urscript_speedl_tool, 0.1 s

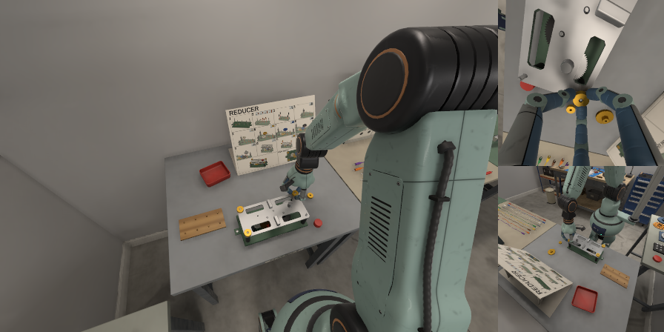R 181 629 407, 0 100 0, -18 0 98, 19, tips 0 -18 146, 15 9 146, -15 10 146. Base. Camera 715, 0 76 65, 100 0 0

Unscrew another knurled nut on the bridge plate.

speedl(in_tool([-0.003, 0.007, 0.010, -0.01, 0.00, -2.27]), a=5)
rq_move(248)
set_thumb([0.000, 0.000, 0.000])
set_index([0.000, 0.000, 0.000])
set_middle([0.000, 0.000, 0.000])
set_base([0.000, 0.000, 0.00])
